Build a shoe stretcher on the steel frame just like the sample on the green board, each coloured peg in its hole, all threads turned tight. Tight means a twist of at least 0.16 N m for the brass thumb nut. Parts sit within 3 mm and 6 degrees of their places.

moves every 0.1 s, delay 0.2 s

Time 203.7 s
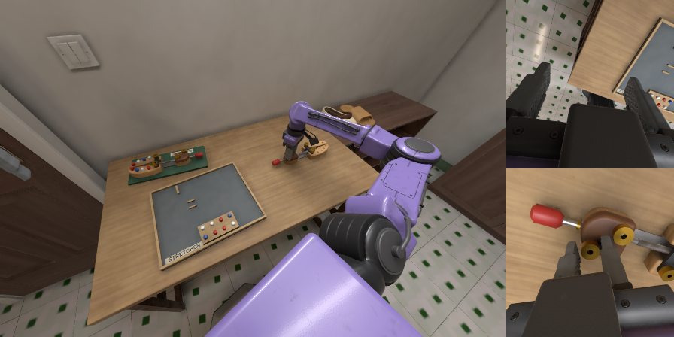C549 R544632387500600500543500590029e598571323 L368568301500600500578500562094e411518229 E461549

R500499500500422500500
R500499500500423500500
R500500500500423500500
R500500500500423500500
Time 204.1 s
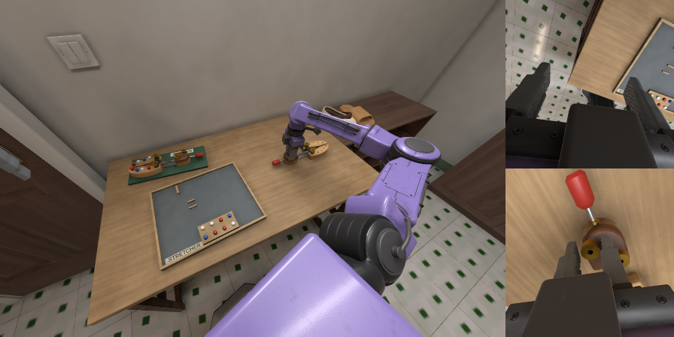C549 R544632387500600500458500591029e598571323 L368568301500600500578500562094e411518229 E461549

R500500500500423500500
R500500500500423500500
R500500500500423500500
R500500500500423501500
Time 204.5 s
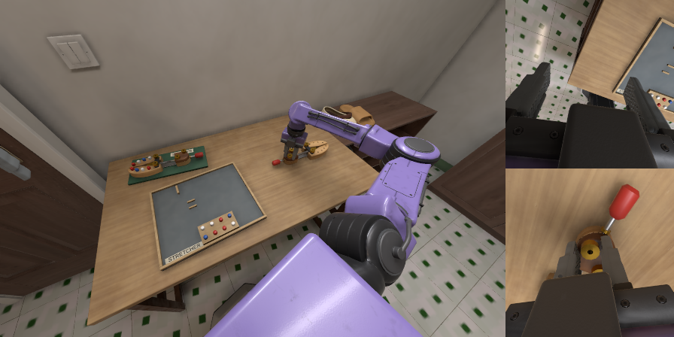C549 R544632387500600499404500526029e598571323 L368568301500600500578500562094e411518229 E461549

R499500500500423501500
R500500500500436501500
R500500500500459500500
R500499500500481500500
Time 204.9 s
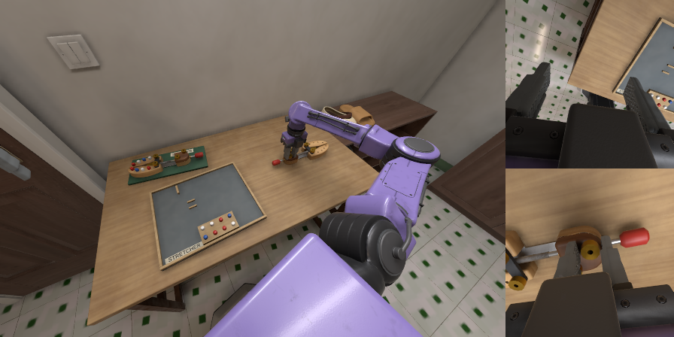C549 R544632387500600500418500443029e598571323 L368568301500600500578500562094e411518229 E461549

hold
hold
hold
R500500500500500500471
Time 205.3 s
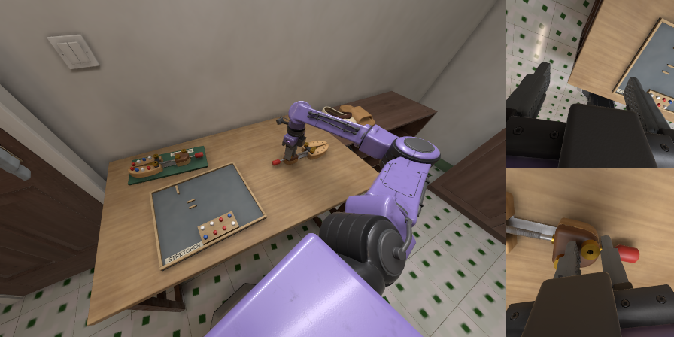C549 R544632387500600500435500424029e598571323 L368568301500600500578500562094e411518229 E461549

hold
hold
hold
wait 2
R500500500501504500500
